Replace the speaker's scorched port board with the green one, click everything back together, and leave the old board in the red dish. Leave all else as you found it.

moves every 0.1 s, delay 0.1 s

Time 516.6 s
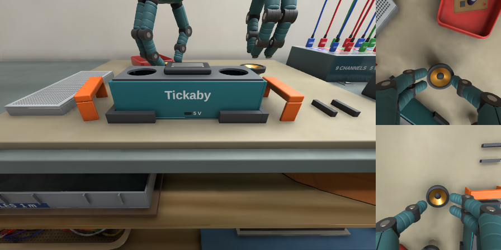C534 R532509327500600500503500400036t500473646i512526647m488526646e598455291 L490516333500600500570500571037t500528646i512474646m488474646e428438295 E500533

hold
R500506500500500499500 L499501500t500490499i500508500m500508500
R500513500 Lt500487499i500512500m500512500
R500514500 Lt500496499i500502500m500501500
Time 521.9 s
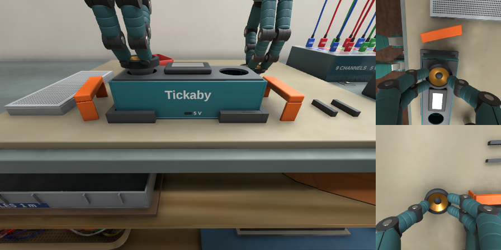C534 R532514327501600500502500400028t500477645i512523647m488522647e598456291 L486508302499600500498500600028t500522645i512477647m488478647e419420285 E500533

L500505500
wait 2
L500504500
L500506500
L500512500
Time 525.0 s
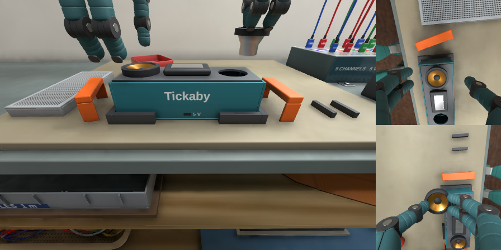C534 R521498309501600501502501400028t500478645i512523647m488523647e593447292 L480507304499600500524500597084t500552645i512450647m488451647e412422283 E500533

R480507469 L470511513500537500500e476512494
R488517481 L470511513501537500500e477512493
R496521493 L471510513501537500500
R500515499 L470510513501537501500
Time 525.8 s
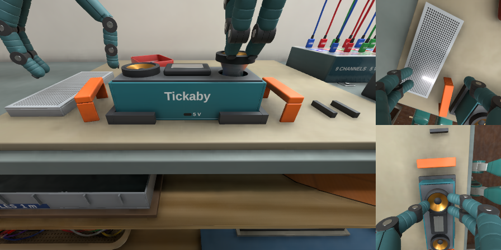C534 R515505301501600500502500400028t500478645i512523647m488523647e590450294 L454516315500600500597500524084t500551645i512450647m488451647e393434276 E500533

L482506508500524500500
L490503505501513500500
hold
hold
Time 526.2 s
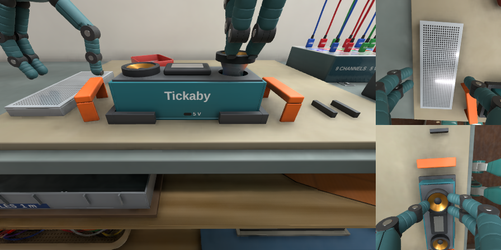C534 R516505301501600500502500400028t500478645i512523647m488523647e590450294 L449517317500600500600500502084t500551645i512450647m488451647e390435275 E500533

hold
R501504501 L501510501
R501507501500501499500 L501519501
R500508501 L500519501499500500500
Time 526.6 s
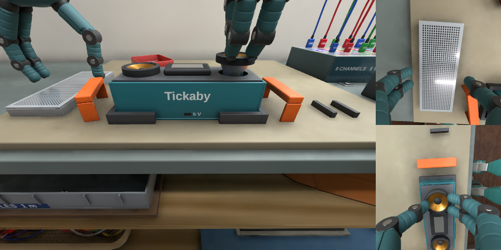C534 R516506301501600500501500400028t500478645i512523647m488523647e590451294 L449521317500600500600500502084t500551645i512450647m488451647e391437276 E500533

R500506500 L500511501
R500506499 L500505500
R501505500
R500503500
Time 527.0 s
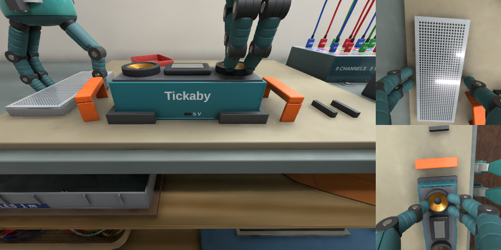C534 R516508301502600500501500400028t500477645i512523647m488523646e590452294 L449524317500600500600500502084t500551645i512450647m488451647e391439277 E500533

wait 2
R500504500t500531484i500475490m500475490 Lt500491500i500508500m500508500
R500507500t500541475i500466484m500466484 Lt500487500i500512500m500512500
R500512500t500542473i500465483m500465483 Li500512500m500512500
R501517500 Lt500499500i500505500m500500499
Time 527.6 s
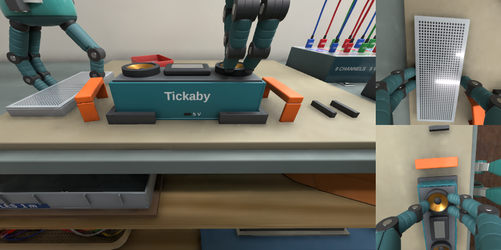C534 R516509301501600501501501400028t500478645i512523646m488523646e590453294 L449524317500600500600500502069t500544646i512458647m488458647e391439277 E500533

R501518500 L500501501t500496499i500506499m500506499
R501516500 Lt500476496i500520497m500521497
R501511500 Lt500458487i500533492m500534492
R501504500 Lt500454484i500536491m500536491
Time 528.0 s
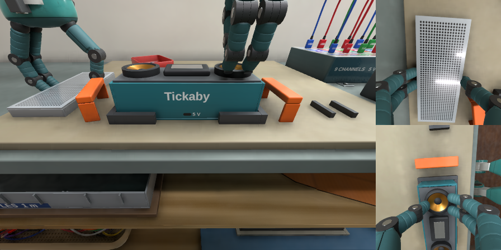C534 R515509301501600501501501400028t500478645i512523646m488523646e590453295 L449525317500600500600500502066t500543645i512460646m488460646e391439277 E500533

R501500500 Lt500451480i500539488m500540488
R501496500 Lt500451481i500540488
hold
Lt500452482
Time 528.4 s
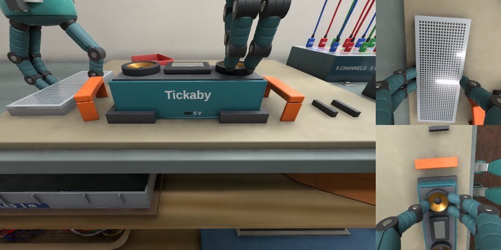C534 R516508301502600500501500400028t500478645i512523647m488523647e590452294 L449524317500600500600500502065t500542645i512460646m488460646e391438277 E500533

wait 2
R501501500
R501503500
R500503500
R500502500
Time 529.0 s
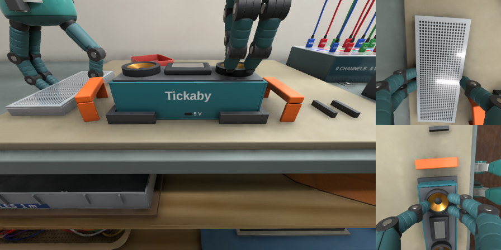C534 R516509301502600500501500400028t500478645i512523647m488523647e590453294 L449524317500600500600500502065t500542645i512460646m488460646e391439277 E500533

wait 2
Rt500537479i500470486m500470486
R500501500t500513495i500492497m500492497 L500497500
Rt500480502i500520501m500520501 L500485500
R500499500t500467501i500531500m500531500 L501472500
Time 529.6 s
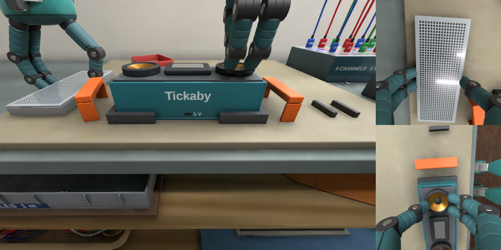C534 R516509301502600500501500400030t500478644i512525647m488525646e590453294 L449522317500600500600500502065t500542645i512460646m488460646e391438276 E500533

R501490499501500501500t500461500i500534499m500534499 L506464498500496501500
R503483500500500504500t500477498i500518498m500518498 L512464495500489501500e507481497
R508487500500500510500t500494499i500506499m500506499 L525475492500478500500e515482504
R513497500500500515500e539505481 L537488489500468500500e523486512
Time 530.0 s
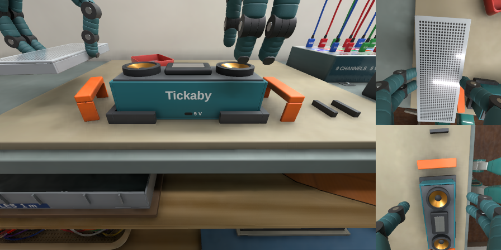C534 R517504301495600500501500400095t500442645i512555646m488555646e595451292 L455508316500600500598500519065t500542645i512460646m488460646e394430275 E500533

R515502500500500518500t500503500i500499500 L543494488499464500500e529488516
R515503500500499519500 L543495487499463500500e531487515
R515503500500499519500t500501500 L542496487500463500500e534487514
R515503500500500519500 L542496487500463500500e534487512
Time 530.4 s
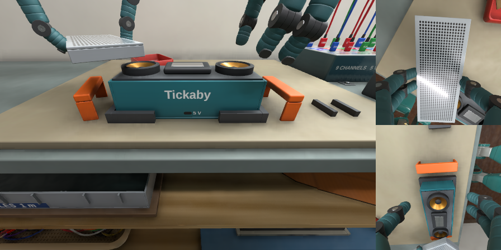C534 R523504301468595500502500400092t500445645i512554646m488555646e613456280 L473506310499600500575501567065t500542645i512460646m488460646e407425282 E500533

R515504500500500519500 L542496487500463500500e537486510
R515503500500500520500 L542495488500463500500
R515504500500500520500 L542495488500463500500
R515505500499500519500 L540497488500464499500
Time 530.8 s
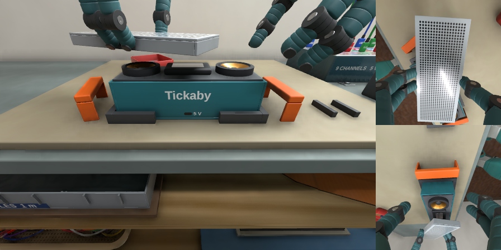C534 R528506301442582499502500400092t500445645i512554646m488555646e628460264 L491504305498600500529500596065t500542645i512460646m488460646e424419286 E500533

R514504500499500519500 L531503490500472499500
R514505500500500518500 L521508494499481500500
R510514500501500513500 L510507497499490500500
R505522501501500507500
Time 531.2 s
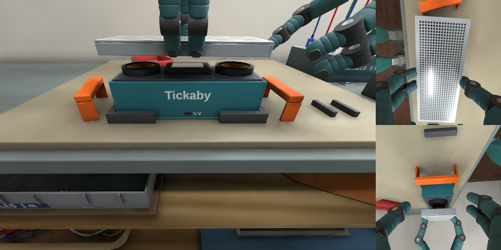C534 R534509301424565499501500400092t500445645i512554646m488555646e634463253 L501506302498600500499500600065t500542645i512460646m488460646e434418287 E500533

R501517500
hold
hold
hold
R500506500 L500506499
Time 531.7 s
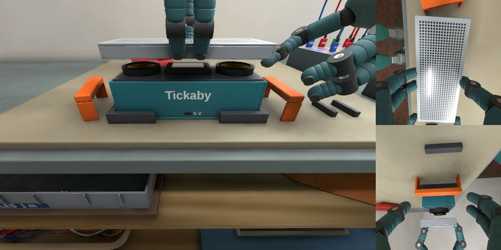C534 R534513301422563499501500400092t500445645i512554646m488555646e635465252 L501506302499600500499500600065t500542645i512460646m488460646e433418287 E500533

R500511500499500500500 L500512499
R500513500 L500513500
R500513500 L500510500
R500512499 L500507500
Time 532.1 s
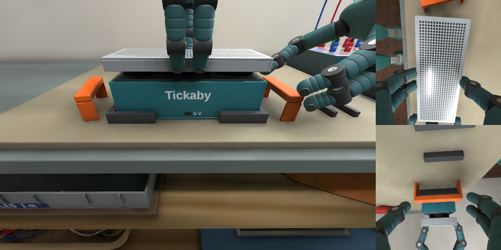C534 R534517301422563499501499400092t500445645i512554646m488555646e634468253 L501510302499600500499500600065t500542645i512460646m488460646e434420288 E500533

R500509500 L500506500501500500500
R500505500
hold
hold
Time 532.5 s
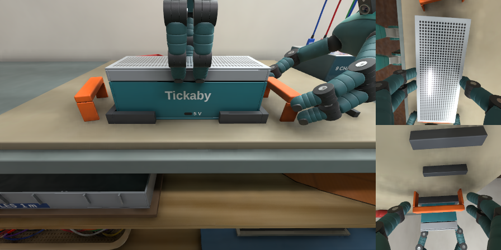C534 R534520301422563499501500400092t500445645i512554646m488555646e634469253 L501512302499600501499499600065t500542645i512460646m488460646e435420289 E500533

hold
Rt500508500i500491500m500491500 L500504500
Rt500511500i500487500m500487500 L500507500
Rt500510500i500488500m500488500 L500512500e504503502
Rt500503500i500494500m500494500 L500516500e505505503
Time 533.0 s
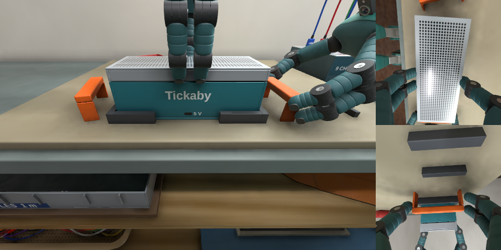C534 R534520301422563499501500400077t500452645i512546646m488546646e634469253 L501512302499600501499499600065t500542645i512460646m488460646e435420289 E500533

Rt500504500i500494500m500494500 L500516500e505507504
Rt500525497i500479498m500479498 L499515500e504507504
Rt500544489i500466493m500466493 L499508500e501503502
Rt500548486i500463492m500463492 L499502500t500453483e500500500
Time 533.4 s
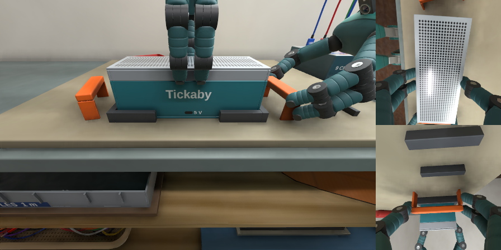C534 R534520301422563499501500400074t500452645i512543646m488543646e634469253 L501512302499600501499499600064t500542645i512460646m488460646e435420289 E500533

Rt500551483i500459489m500459489 L499498500e500496498
Rt500549484i500460489m500460489 L499495500
Rt500547486i500461490m500461490 L500495500
Rt500545487i500462491m500463491
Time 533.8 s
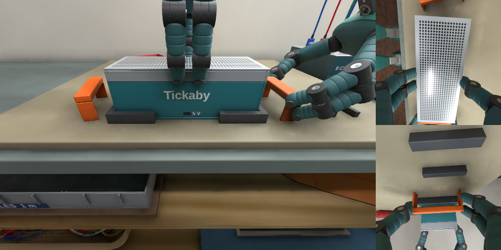C534 R534520301422563499501499400073t500453645i512543646m488543646e634469253 L501512302499600500499500600065t500542645i512460646m488460646e435420288 E500533

Rt500544488i500464492m500464492
Rt500543489
Rt500542489i500465492m500465492
L500500500
L500503500
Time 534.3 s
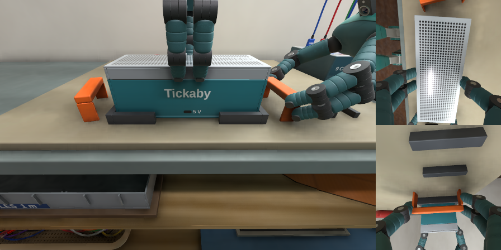C534 R534520301422563499501500400073t500453645i512543646m488543646e634469253 L501511302499600501499499600065t500542645i512460646m488460646e435420288 E500533

L500504500
hold
R500501500
hold
hold
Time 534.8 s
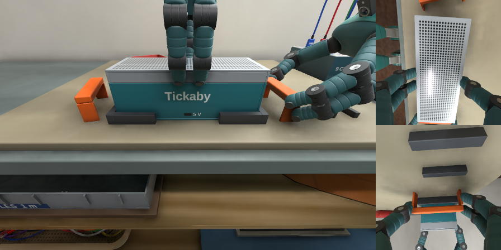C534 R534521301422563499501499400073t500453645i512543646m488543646e634469253 L501512302499600500499500600065t500542645i512460646m488460646e435420288 E500533

hold
hold
L500501500
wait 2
R500487500 Lt500467492i500527495m500527495
R500473500 Lt500492500i500507500m500507500
R499463501 Lt500501500i500499500m500499500
R497462500 L500500500t500502500i500498500m500498500
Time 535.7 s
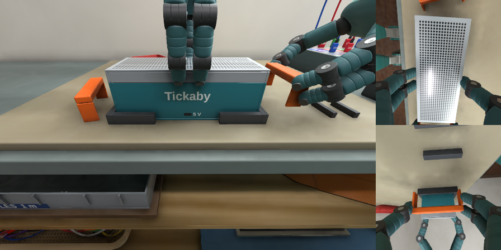C534 R534511301423563499501499400073t500453645i512543646m488543646e635465252 L501512302499600500499500600068t500544645i512459647m488459646e435420288 E500533

R486468499503500500500 Lt500503500i500497500m500497500
R474477498506500500500 L500499500t500504500i500495500m500495500
R469490497506500500500 L498491500500500499500t500512500i500488500m500488500
R473499497505500500500 L495483500500500497500t500509500m500490500
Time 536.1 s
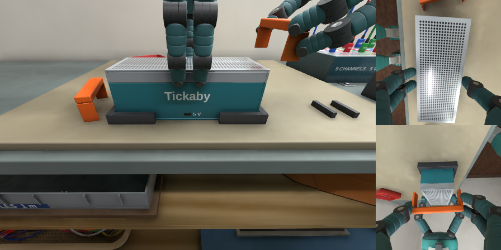C534 R525501300423564503501506400073t500453645i512543646m488543646e632462257 L501511302499600500499500600080t500550645i512453647m488453647e434420288 E500533

R484502498 L488486500501498492500i500493500
R494501500502500501500 L481493499502496487500t500501500
R499500500 L476498499502496484500
R500500500500500500500 L475499499502496483500
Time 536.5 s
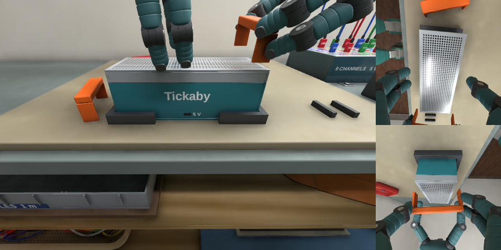C534 R521502300422563505501509400073t500453645i512543646m488543646e631464259 L494507302516599503494498600092t500555645i512446647m488447647e417419283 E500533

L475500499502495482500
L475500499502495482500
L475499499502495483500
L475499499503495483500
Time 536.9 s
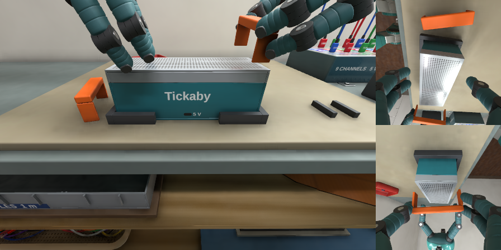C534 R521502300423563505501509400073t500453645i512543646m488543646e631464259 L484506301540591508486497599092t500555645i512446647m488446647e393426273 E500533

L476499499502496483500
L476500499502496483500
L476500500502496483500
L476501499502496483500
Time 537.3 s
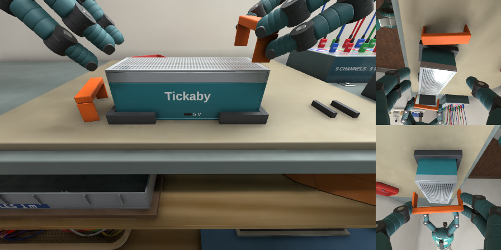C534 R521502300423563505501509400073t500453645i512543646m488543646e631464259 L474506301561577515479498598092t500555645i512446647m488446647e376436257 E500533

L477506499502496483500
L480514500502496485500
L487522501501497491500
L495524501
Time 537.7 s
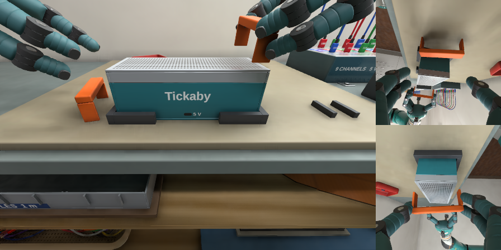C534 R521502300423563505501509400073t500453645i512543646m488543646e631464259 L465511301575563521473500596092t500555645i512446647m488446647e369443246 E500533

L500516500
hold
L500501500
hold
L500501500
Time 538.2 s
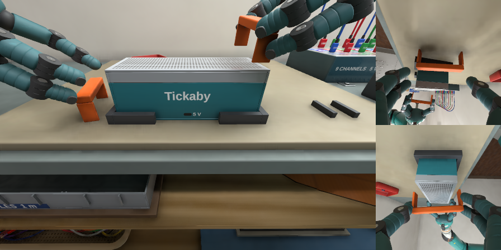C534 R521502300423563505501509400073t500453645i512543646m488543646e631464259 L465515301575563521473500596092t500555645i512446647m488446647e369444247 E500533

R501503500 L500505501501500500500
R502506500 L499510501
R502507500499500500500 L499513501
R501505500 L500512501
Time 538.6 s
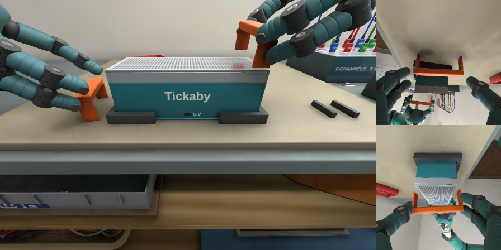C534 R521504300423563504501508400073t500453645i512543646m488543646e631464259 L465519301575563521473500596092t500555645i512446647m488446647e369446248 E500533

R500503501 L500511500
R499502502 L500509500
R500502503497500500500 L500505500
R500502502495500500500
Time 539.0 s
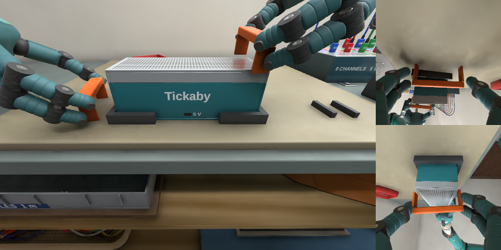C534 R521505300423563503501506400073t500453645i512543646m488543646e631465260 L465523301575563521473500596092t500555645i512446647m488446647e369447250 E500533

R500502502494500500500
R500502501495500500500 L499500500
R500504500
R500505500
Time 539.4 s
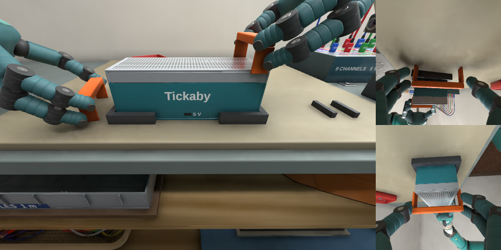C534 R521506301423563499501500400073t500453645i512543646m488543646e630467261 L465523301575563521473499596092t500555645i512446647m488446647e369447250 E500533

R500504500
hold
hold
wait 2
R500506499e499499501 Lt500494500i500504500m500504500
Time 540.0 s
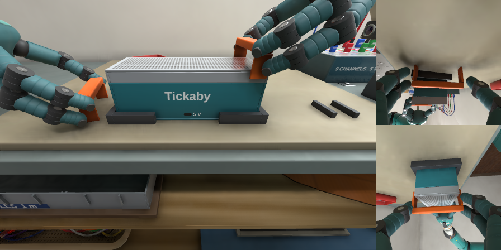C534 R521507301423563499501500400073t500453645i512543646m488543646e630467261 L465523301575563521473500596092t500555645i512446647m488446647e369447250 E500533

R500511499 Lt500486500i500512500m500512500
R500512500 Lm500512500
R500511500 Lt500498500i500502500m500503500
R500512500 Lt500481498i500514499m500515499
